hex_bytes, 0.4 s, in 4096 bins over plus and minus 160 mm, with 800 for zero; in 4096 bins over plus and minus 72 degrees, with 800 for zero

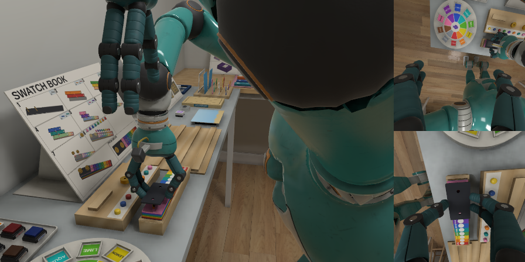R -84 355 569, 0 100 0, -98 -1 22, 37, tips 0 -28 145, 12 26 146, -12 26 146. L -71 85 384, 0 100 0, 10 0 99, 126, tips 0 75 145, 12 -74 147, -12 -74 147. Base. Camera 431, 0 36 93, 100 0 0

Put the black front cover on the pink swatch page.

80B806859800800800D46800800800800800800800800800800800800800800800000800800800800800800800800800800800800
